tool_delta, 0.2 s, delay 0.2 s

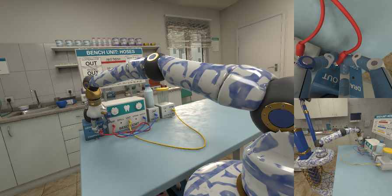R -277 243 673, -10 97 23, -91 0 -41, 5, tips 0 -16 146, 6 6 142, -3 6 144. Base. Camera 299, -2 16 99, 99 12 0

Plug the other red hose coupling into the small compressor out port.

R488501502499488500534t500537472i467478464m533476459 B500500500
